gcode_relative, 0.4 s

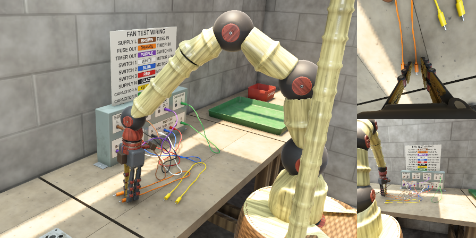R 537 207 27, 2 5 -100, -96 27 0, 26. Base. Camera -177 928 681, 55 -76 -35, -80 -60 4

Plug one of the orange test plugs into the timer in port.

G91 G1 X-0.6 Y-0.8 Z-7.4
